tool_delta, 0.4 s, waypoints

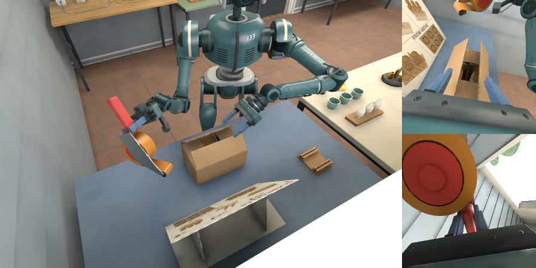R -245 538 510, -37 -22 -90, 81 -54 -20, 22. L 105 689 657, -75 56 -36, -43 0 90, 75. Base. Camera 891, -2 74 67, 100 2 0

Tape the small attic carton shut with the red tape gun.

R546507493487541478478 L500500499 B500500500
